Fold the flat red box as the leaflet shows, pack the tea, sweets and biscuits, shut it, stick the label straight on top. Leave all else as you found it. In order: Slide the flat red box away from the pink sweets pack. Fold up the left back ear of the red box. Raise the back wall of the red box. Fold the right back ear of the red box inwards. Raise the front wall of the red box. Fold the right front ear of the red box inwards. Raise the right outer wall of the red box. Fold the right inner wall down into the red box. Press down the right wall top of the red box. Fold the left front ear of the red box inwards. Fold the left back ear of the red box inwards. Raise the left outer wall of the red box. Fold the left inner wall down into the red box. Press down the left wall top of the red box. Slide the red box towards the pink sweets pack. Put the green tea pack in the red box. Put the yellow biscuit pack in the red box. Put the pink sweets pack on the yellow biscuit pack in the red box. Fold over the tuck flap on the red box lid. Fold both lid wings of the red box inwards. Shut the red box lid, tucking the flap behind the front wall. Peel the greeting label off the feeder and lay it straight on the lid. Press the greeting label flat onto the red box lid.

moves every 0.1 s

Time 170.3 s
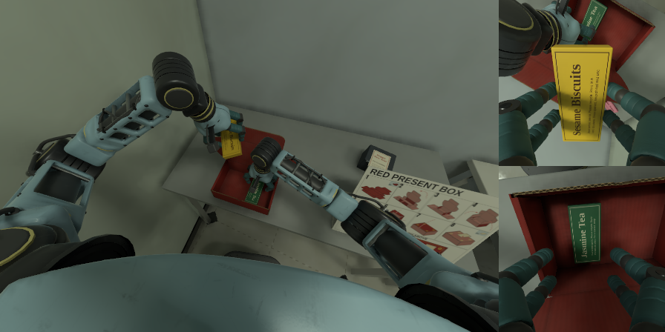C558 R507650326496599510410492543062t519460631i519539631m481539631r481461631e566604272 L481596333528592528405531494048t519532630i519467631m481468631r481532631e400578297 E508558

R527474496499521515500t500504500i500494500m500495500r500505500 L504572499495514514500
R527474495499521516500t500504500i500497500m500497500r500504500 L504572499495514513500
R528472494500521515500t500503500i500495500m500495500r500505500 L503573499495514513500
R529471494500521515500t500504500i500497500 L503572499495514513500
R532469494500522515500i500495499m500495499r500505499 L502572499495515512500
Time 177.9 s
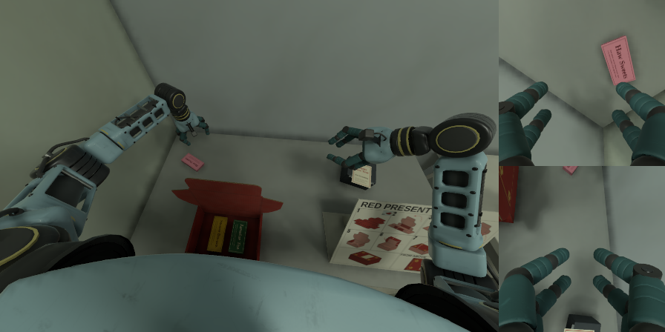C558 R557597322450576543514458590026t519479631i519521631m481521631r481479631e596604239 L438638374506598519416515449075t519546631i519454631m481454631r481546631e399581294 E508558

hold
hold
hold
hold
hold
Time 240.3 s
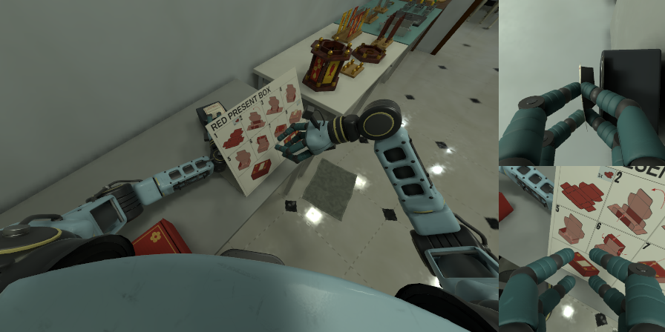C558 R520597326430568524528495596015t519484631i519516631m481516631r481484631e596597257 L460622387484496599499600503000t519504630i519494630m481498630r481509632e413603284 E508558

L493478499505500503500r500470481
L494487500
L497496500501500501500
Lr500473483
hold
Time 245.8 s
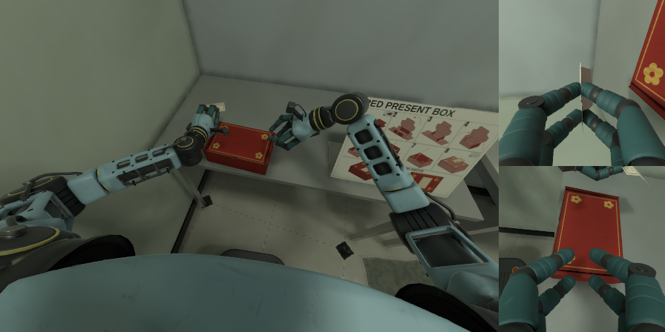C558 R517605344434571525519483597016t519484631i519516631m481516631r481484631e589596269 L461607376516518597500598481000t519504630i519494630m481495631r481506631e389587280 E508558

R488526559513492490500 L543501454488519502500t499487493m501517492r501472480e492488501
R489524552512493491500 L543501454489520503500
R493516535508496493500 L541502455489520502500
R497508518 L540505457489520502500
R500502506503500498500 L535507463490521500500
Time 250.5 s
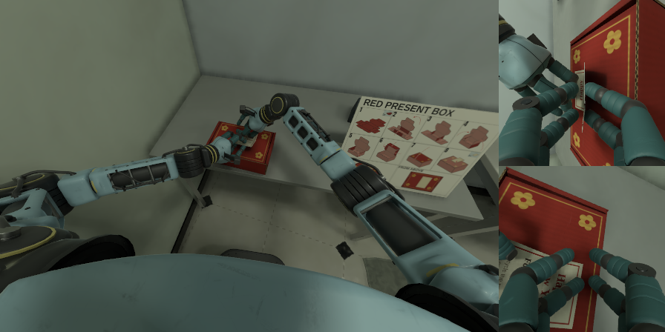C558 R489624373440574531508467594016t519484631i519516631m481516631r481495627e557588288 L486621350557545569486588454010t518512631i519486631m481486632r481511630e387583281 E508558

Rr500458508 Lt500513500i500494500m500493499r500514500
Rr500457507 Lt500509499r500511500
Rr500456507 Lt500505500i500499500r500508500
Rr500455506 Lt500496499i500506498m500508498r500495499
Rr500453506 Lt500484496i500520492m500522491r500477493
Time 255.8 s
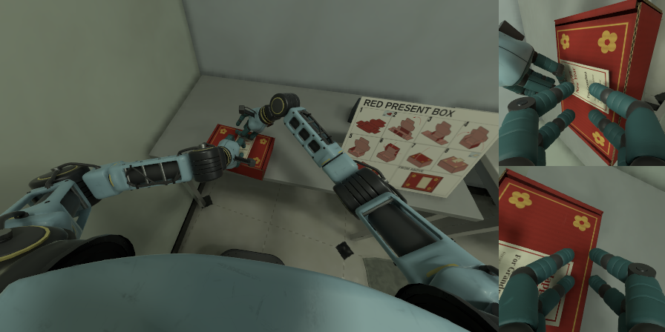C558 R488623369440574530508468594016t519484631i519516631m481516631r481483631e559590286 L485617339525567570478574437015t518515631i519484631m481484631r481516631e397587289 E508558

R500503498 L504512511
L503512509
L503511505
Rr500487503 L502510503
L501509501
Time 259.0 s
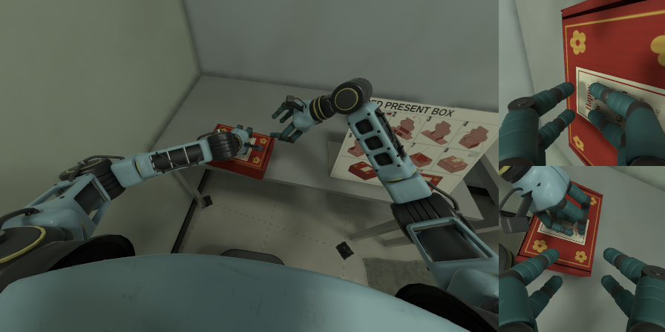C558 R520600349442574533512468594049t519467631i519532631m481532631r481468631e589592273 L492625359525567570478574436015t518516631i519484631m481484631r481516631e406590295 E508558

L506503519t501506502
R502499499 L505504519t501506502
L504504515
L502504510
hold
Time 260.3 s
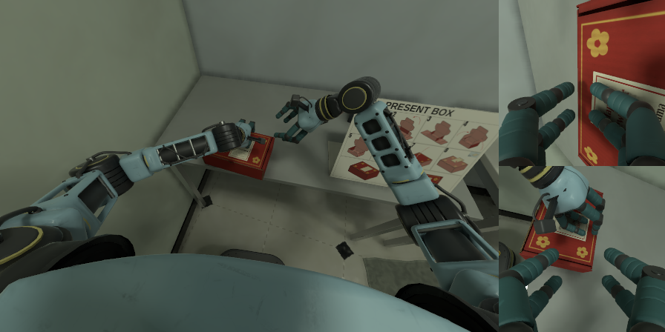C558 R522599348442574533512469594049t519467631i519533631m481533631r481467631e590592272 L494625365525567570478574437016t518517631i519484631m481484631r481516631e410589297 E508558

hold
L500497501r500506503
L500489499501499500500e499495503
L499484493501500498500r500506502
L498481482502501496500t500500501r500503501
R500499498 L497481463502500495500t500496499r500497498
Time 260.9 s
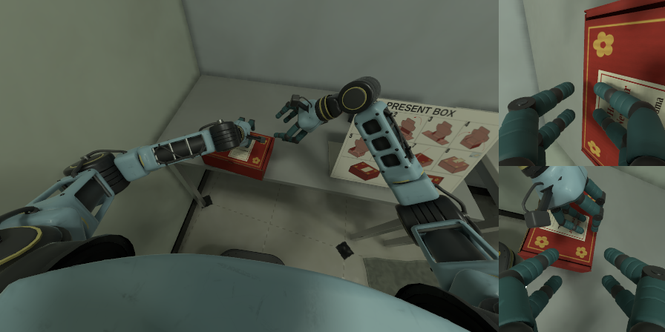C558 R522599348442574532512469594049t519467631i519533631m481533631r481467631e590592271 L493620362526566571480575437020t518520633i519484631m481484631r481522633e408588296 E508558

L495483447503499495500r500495498
L493492436506496498500t500497499r500495498
L491503431508494501500e488514480
L488515432511494500500
L487523435512496497500
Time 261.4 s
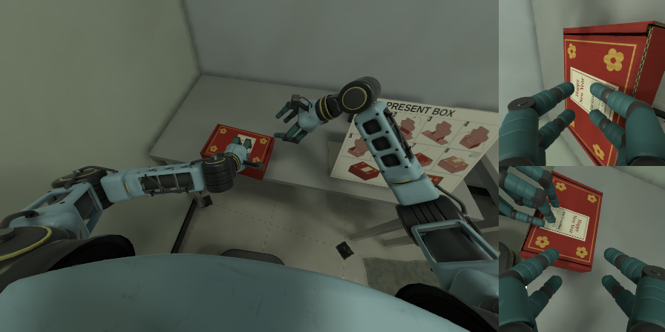C558 R522599348442574532512469594049t519467631i519533631m481533631r481467631e590592271 L490620337524558578485582444016t518517631i519484631m481484631r481517631e401592289 E508558

L485532444510499496500
L484539454507501498500
L484542472502502501500
L486541489498504503500e488496489
L491532502
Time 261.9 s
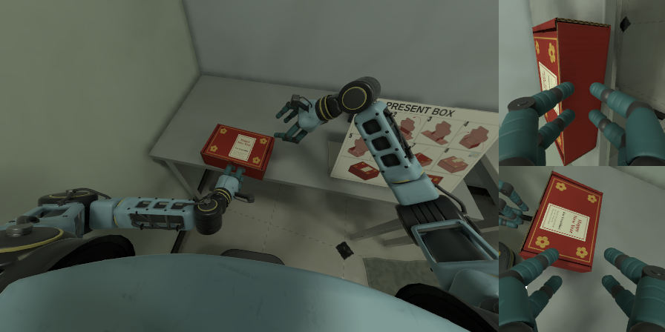C558 R522599348442574532512469594049t519467631i519533631m481533631r481467631e590592272 L484635324526553581485585450016t518516631i519484631m481484631r481516631e395596278 E508558

L496520509497503502500
L501510512
L503503514
L505500516
L506499517
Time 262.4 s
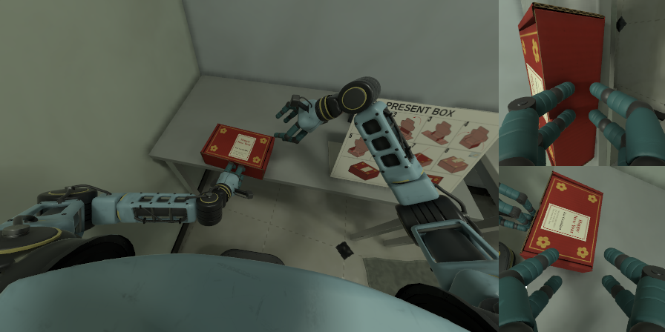C558 R522599348442574532512469594049t519467631i519533631m481533631r481467631e590592272 L484639329527555579483584448016t518516631i519484631m481485631r481516631e395595279 E508558

L506499517m500499500
L506500517
L505500517
L505499516m500497501
L503499508
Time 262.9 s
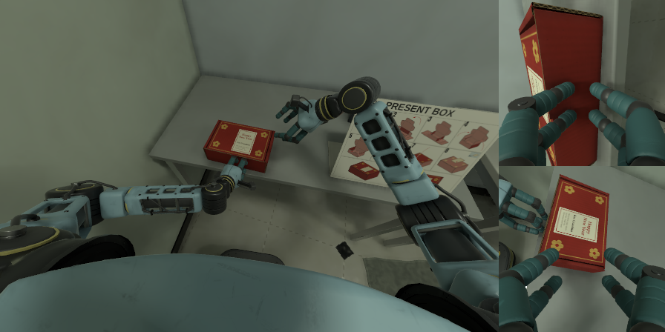C558 R522599348442574532512469594049t519467631i519533631m481533631r481467631e590592272 L487639336527555579483584448016t518516631i519484631m481486630r481516631e397595282 E508558

L500499499m500496501
L497499490
L496497486t500501500i500499500m500496501r500501500e495497498
L497486487m500499500
L498474492t500502500i500498500m500499500r500502500
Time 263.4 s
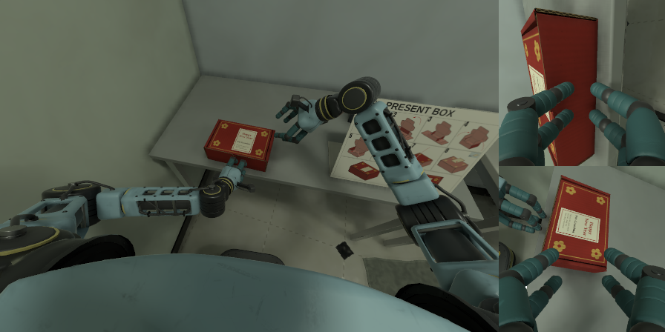C558 R522599348442574532512469594049t519467631i519533631m481533631r481467631e590592272 L486636333527555579483584448017t518517631i519483631m481482631r481517631e396594281 E508558

L498464495r500501500
L498460499t500503500i500496500m500497500r500503500
L497462508499500501500i500497500
L495467518498500501500t500504500i500495500m500496500r500505500
L494470527497500501500m500497500e497481515
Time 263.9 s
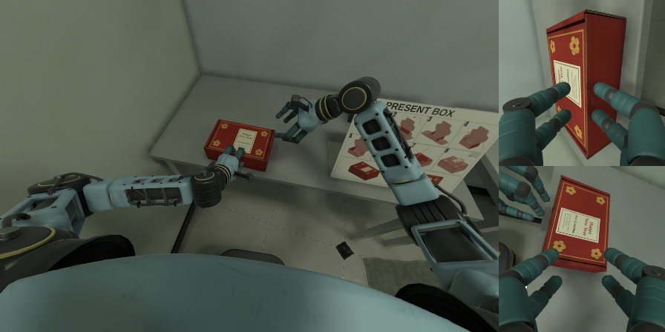C558 R522599348442574532512469594049t519467631i519533631m481533631r481467631e590592272 L484622336526556578482583447026t518522631i519479631m481479631r481521631e394590284 E508558

L493471531496500501500t500505500i500495500m500495500r500505500e498479516
L493470533496500501500
L492469534496500501500t500505500i500495500m500495500r500505500
L492470533496500502500
L492470533496500502500t500504500i500495500m500495500r500505500
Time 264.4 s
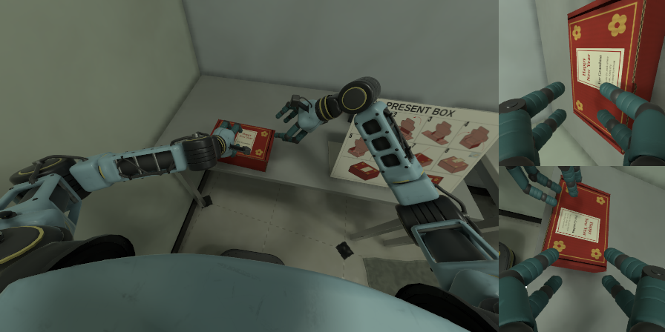C558 R522599348442574532512469594049t519467631i519533631m481533631r481467631e590592271 L482611348526561575481580443038t518527631i519473631m481473631r481527631e393582290 E508558

L492470533496500502500
L492470533496500501500t500505500i500495500m500495500r500505500
L492470533496500501500
L493472531496500501500m500497500
L495480522
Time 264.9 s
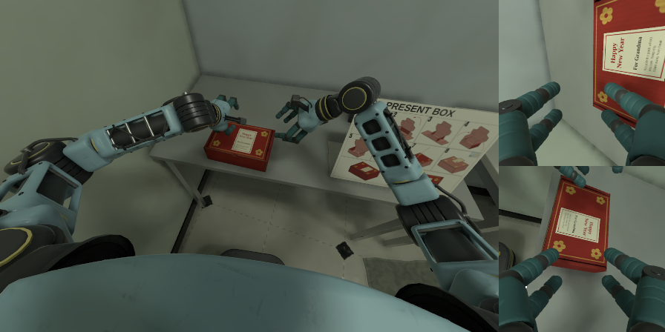C558 R522599348442574532512469594049t519467631i519533631m481533631r481467631e590592271 L478599363524566571479575437049t518533631i519468631m481468631r481532631e395576295 E508558

L498488511
L499495503
hold
hold
hold
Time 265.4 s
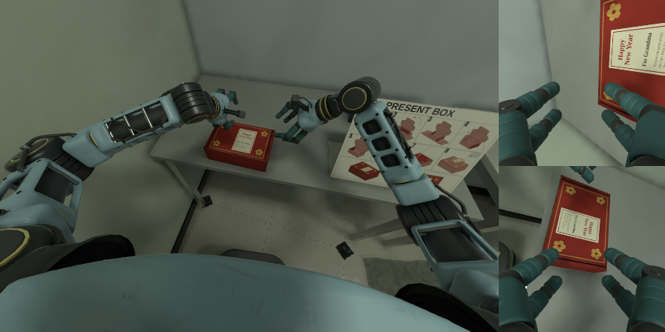C558 R522599348442574532512469594049t519467631i519533631m481533631r481467631e590592271 L478597365524567571479575437049t518533631i519468631m481467631r481533631e396574296 E508558

hold
hold
hold
hold
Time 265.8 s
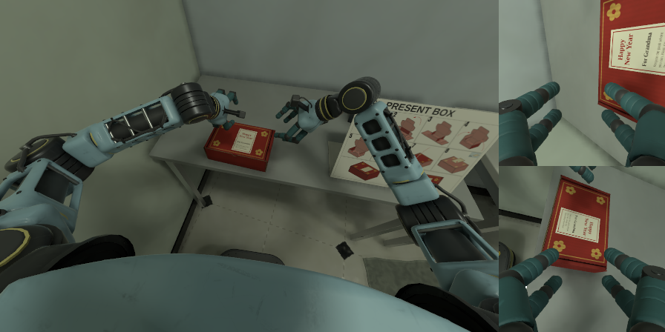C558 R522599348442574532512469594049t519467631i519533631m481533631r481467631e590592271 L478597365524567571479575437049t518533631i519468631m481467631r481533631e396574296 E508558

hold
hold
hold
hold
hold
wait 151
done
